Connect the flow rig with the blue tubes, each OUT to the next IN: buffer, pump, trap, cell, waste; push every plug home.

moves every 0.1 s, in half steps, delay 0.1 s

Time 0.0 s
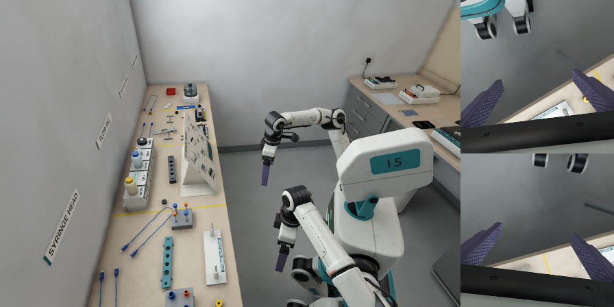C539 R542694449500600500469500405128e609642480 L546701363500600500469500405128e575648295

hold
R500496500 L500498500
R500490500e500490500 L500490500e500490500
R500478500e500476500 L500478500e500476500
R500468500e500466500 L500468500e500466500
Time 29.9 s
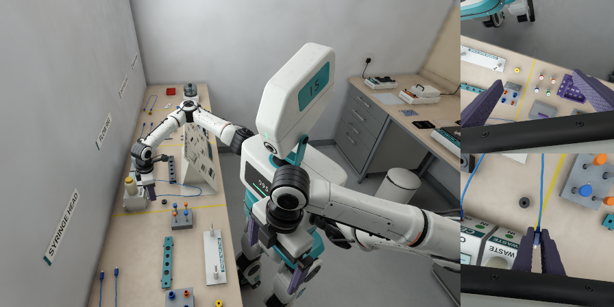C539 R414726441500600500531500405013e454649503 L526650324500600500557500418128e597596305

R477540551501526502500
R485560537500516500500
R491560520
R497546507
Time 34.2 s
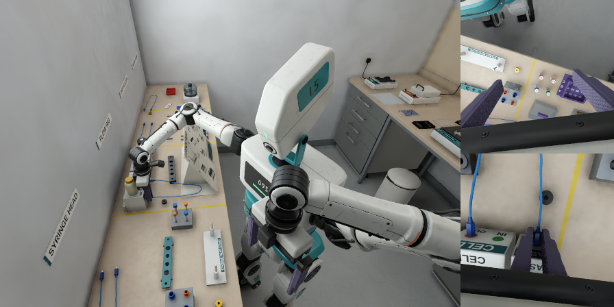C539 R406740451500600500514500401025e455653504 L526650324500600500557500418128e597596305

R502496499
R502474499
R503450498
R511440484499508498500
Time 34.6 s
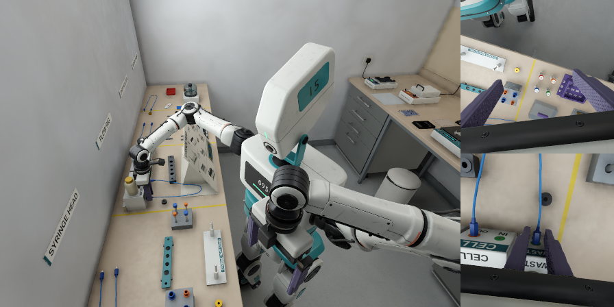C539 R406738451500600500514500401026e456652505 L526650324500600500557500418128e597596305

R519444465499518498500e495484491
R526464449499526498500e488478484
R530486437497532499500
R526498431497536499500
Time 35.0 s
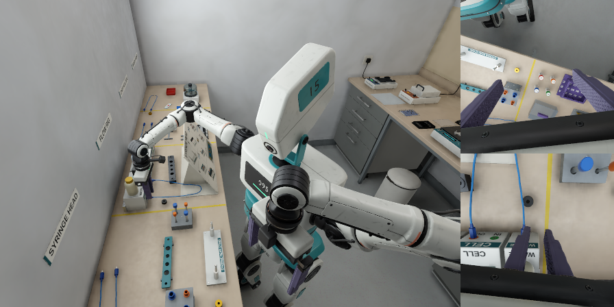C539 R411726443500600499499499400026e455649504 L526650324500600500557500418128e597596305

R516500427496536500500
R504498425496536500500
R495496426496536500500
R488494426497536502500
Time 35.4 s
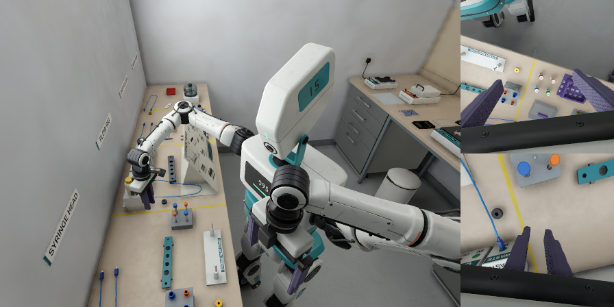C539 R413726427499600497471497404026e449646496 L526650324500600500557500418128e597596305

R483496429497536502500
R478496429497536502500
R475494428497536502500e477486439
R475494428497536502500e481486437
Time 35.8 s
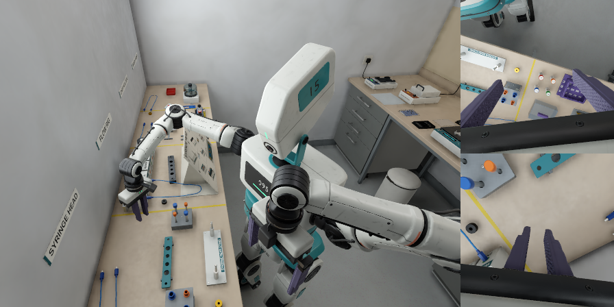C539 R409725411497600496446495416026e443644483 L526650324500600500557500418128e597596305

R475494431497536502500e484486435
R475496431497536502500
R474494429498536504500
R475494431498536504500
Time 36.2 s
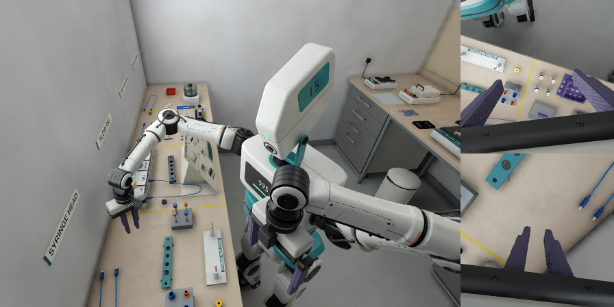C539 R404723395494600495425492434026e439641467 L526650324500600500557500418128e597597305

R475494431498536504500
R475494431498536504500
R476494430498534504500
R474494429498530504500
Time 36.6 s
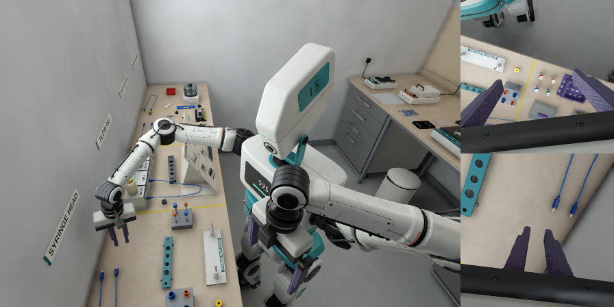C539 R398722380491600496410490458026e437641450 L526650324500600500557500418128e597597305

R475494431498524504500
R480496440
R485498455499504503500
R488498477
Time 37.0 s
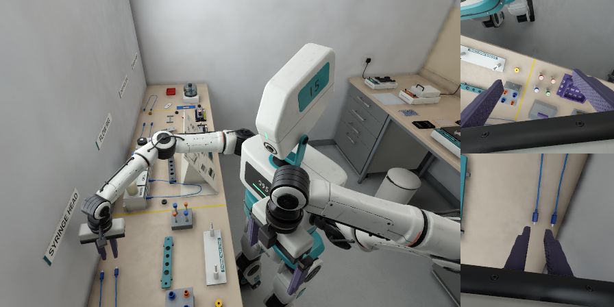C539 R394721366489599497405489471026e440644433 L526650324500600500557500418128e597597305

R496498493
hold
hold
hold
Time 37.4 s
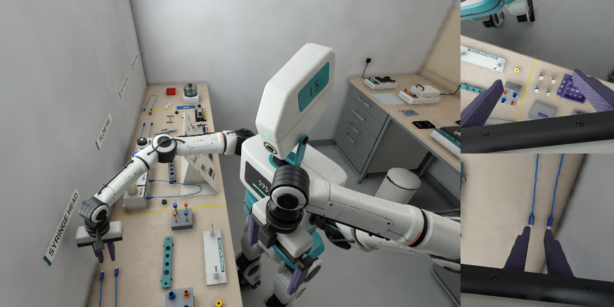C539 R393721364488599497405488472026e441645429 L526650324500600500557500418128e597597305

hold
R500526500e501504497
R503554501
R503574501
R502582499
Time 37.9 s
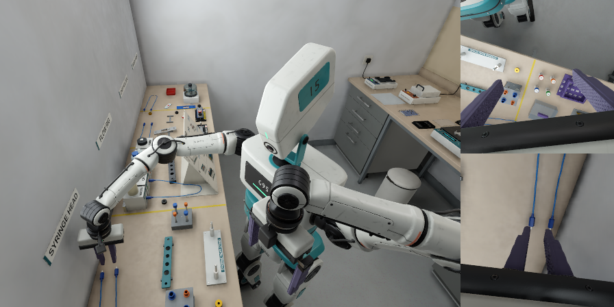C539 R393727364488599497405488471026e441647428 L526650324500600500557500418128e597596305

R502580499500498500500
R500572500
R500554500
R500536500
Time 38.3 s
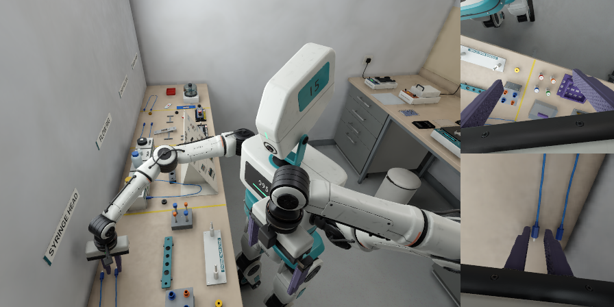C539 R393744364489599497405488471026e441657426 L526650324500600500557500418128e597596305

R500518500
hold
hold
R500504500500500500474
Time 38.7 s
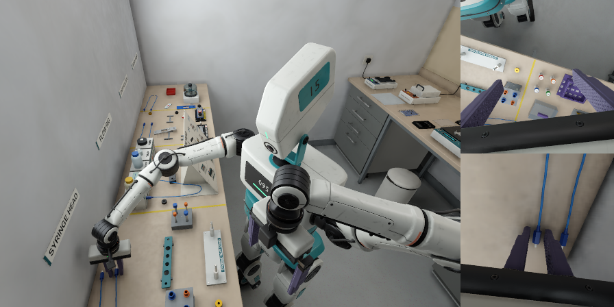C539 R393748364488599497405488471026e442660426 L526650324500600500557500418128e597596305

hold
hold
hold
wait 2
R497478502
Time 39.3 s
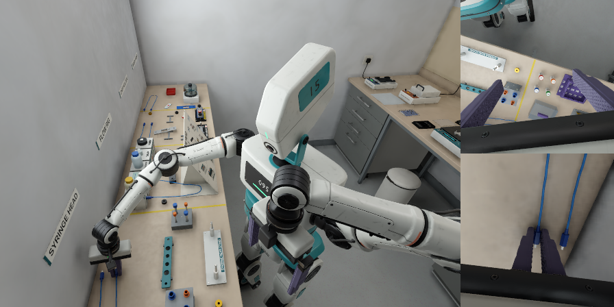C539 R394749364488599497405488470013e442660426 L526650324500600500557500418128e597596305

R496450500e496464509
R494422490496500505500e495448515
R496406479494500509500e497442514
R498400466490500511500
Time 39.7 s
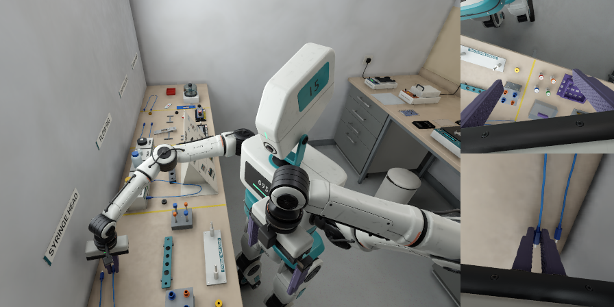C539 R393739363486599495405486471013e441653428 L526650324500600500557500418128e597596305

R499402456488500514500
R500402446486492515500
R502404442488484514500
R502406442489480516500e511458491
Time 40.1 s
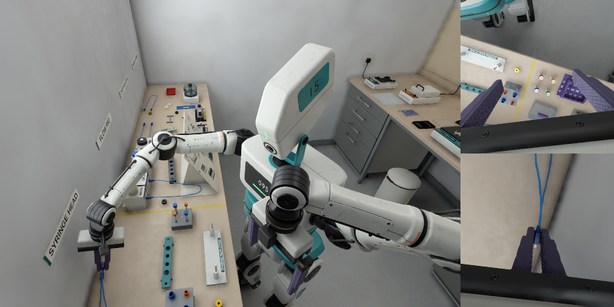C539 R392717354477596486408473470013e441642430 L526650324500600500557500418128e597597305

R502408442491478517500e515458486
R506406445494478513500e518464480
R511408453496478509500e518470480
R527416486504478502500e514466496
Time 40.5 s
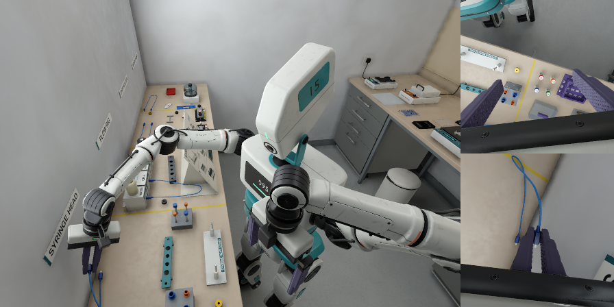C539 R393696341469592475418461458013e444633427 L526650324500600500557500418128e597596305

R544432527511478495500e507462519
R556462565517478490500e496468547
R560492588521478485500e488480561
R559506597523478484500e487488567
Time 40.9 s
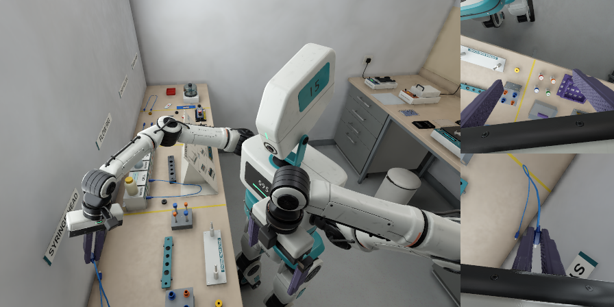C539 R402681345475594477426466443013e446626431 L526650324500600500557500418128e597597305

R558512600522478482500e488494566
R558512600520478483500e491498566
R558510600518478484500e493502570
R557510601515478486500e496504578
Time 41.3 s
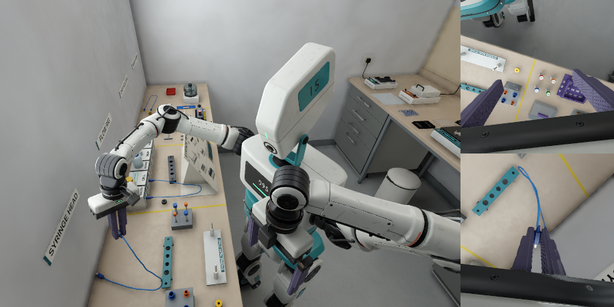C539 R413682364487598487433481428013e443624446 L526650324500600500557500418128e597596305

R551510600510478489500e501506586
R543512602508478493500
R533510604504478495500
R516510607502478496500
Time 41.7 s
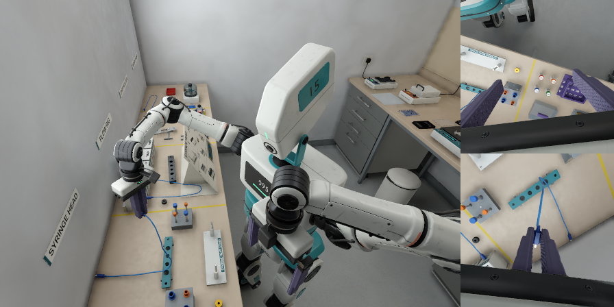C539 R426684388496600494447493415013e443625465 L526650324500600500557500418128e597597305

R498510609503478498500
R484510608503478498500
R474510604503478498500e527530575
R469510603504478500500
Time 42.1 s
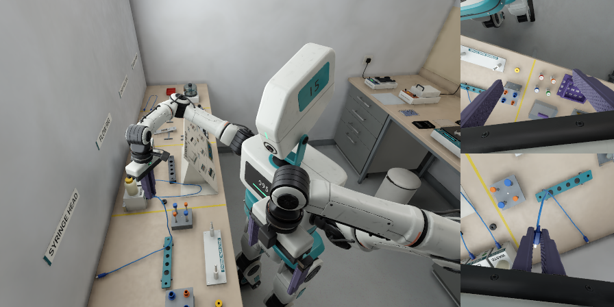C539 R426686411498600495462494408013e447633486 L526650324500600500557500418128e597597305

R466508602504478500500
R463508602504478500500
R465508601504478500500
R466508602504478500500
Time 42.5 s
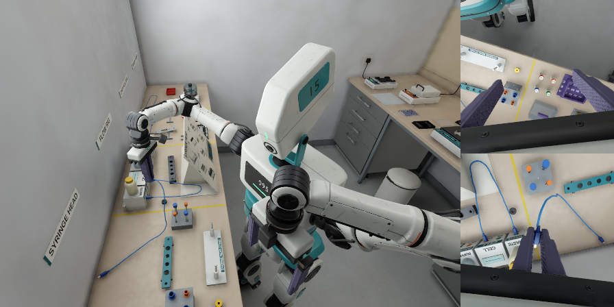C539 R419688434499600496479496402013e454640500 L526650324500600500557500418128e597597305

R466510602503476501500
R464518599504476502500
R465532593506478506500
R471558576507478512500
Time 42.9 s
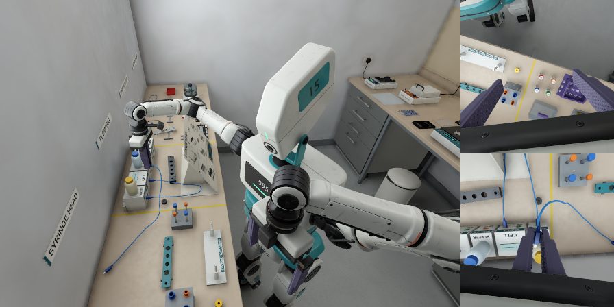C539 R411691456500600498496498400013e460648509 L526650324500600500557500418128e597597305

R478580556507478515500
R488596531503482505500
R499604510500488493500
R503606501500494488500
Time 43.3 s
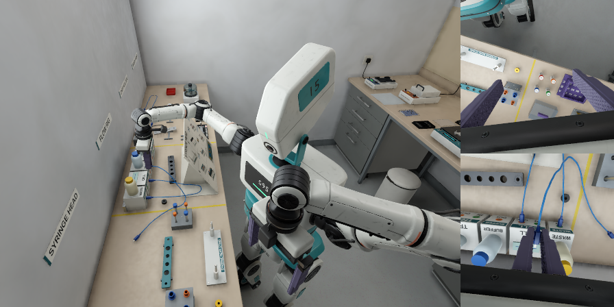C539 R406707469494600501512502401013e467655515 L526650324500600500557500418128e597596305

R502604499498498492500
R500596500498500497500
R502584499
R502562499
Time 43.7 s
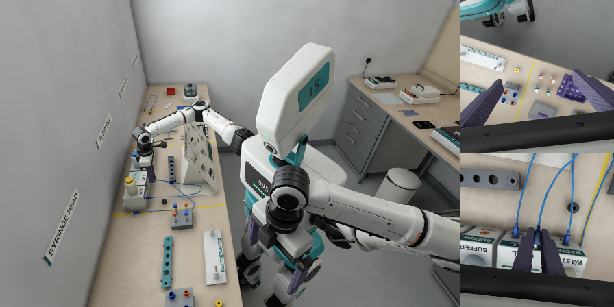C539 R407730469500600500515500401013e466655514 L526650324500600500557500418128e597596305

R500538500
R500516500
R500504500
hold
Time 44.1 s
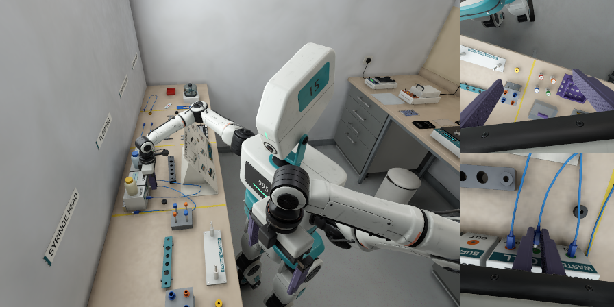C539 R407740469500600500515500401013e465656514 L526650324500600500557500418128e597596305

hold
R496500498
R491500496
R489500497
R489500497
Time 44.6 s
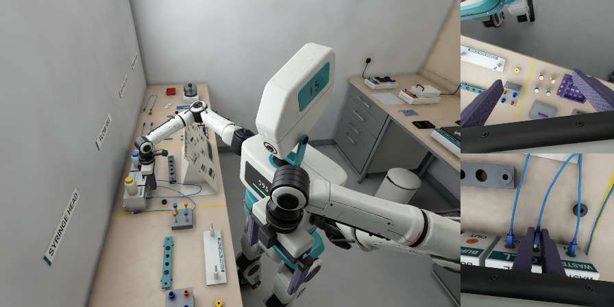C539 R406740469500600500515500401013e464656513 L526650324500600500557500418128e597596305

R489500497
R487500498
R486500499499502503500
R483500499
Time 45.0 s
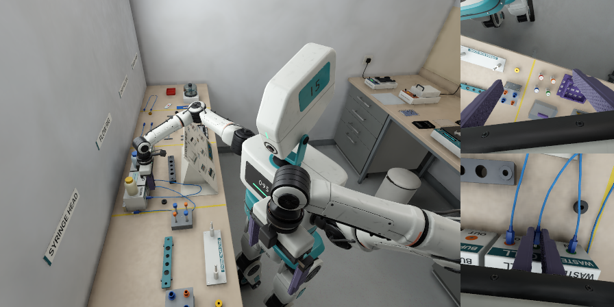C539 R405740468501600500515500401013e462655512 L526650324500600500557500418128e597596305

R483500499499500505500
hold
hold
R477502497500500507500
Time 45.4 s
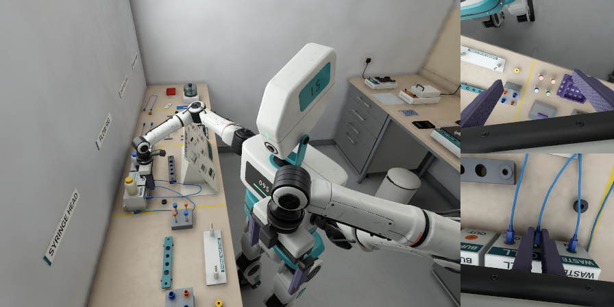C539 R404740468501600500515500401013e462655512 L526650324500600500557500418128e597596305

R472502496
R465502496499502510500
R462502495498502513500
R460502496
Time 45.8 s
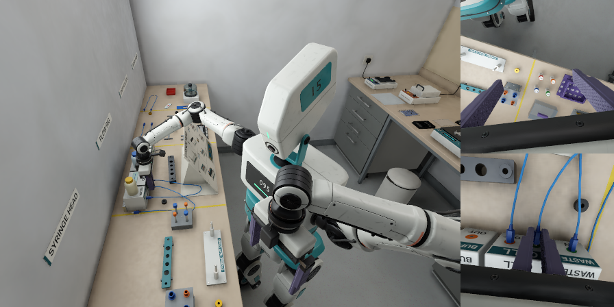C539 R404740468501600500514500401013e462655511 L527650324500600500557500418128e597596305

R459502494498500513500
R462500495
R462500495497500514500
hold
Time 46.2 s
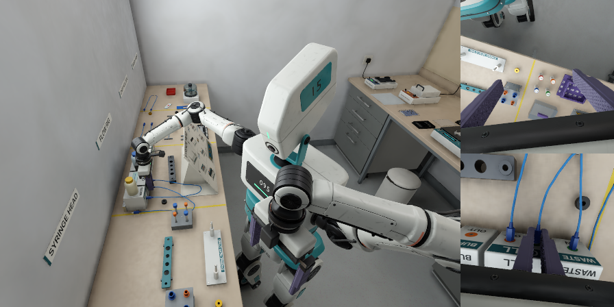C539 R403740468500600500515500401012e461655510 L527650324500600500557500418128e597596305

hold
hold
hold
R475498497500500507500
R487498498500500504500
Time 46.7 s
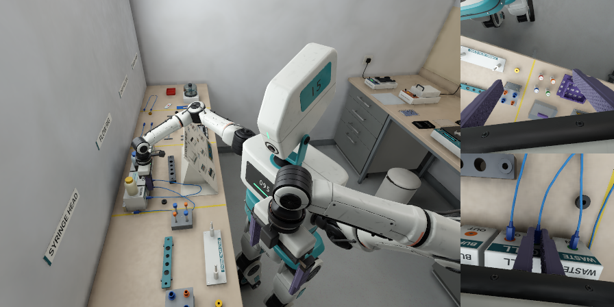C539 R402740468499600500515500401012e461655511 L527650324500600500557500418128e597596305

R497498499499502503500
R505496501499502498500
R507496500
R508496502
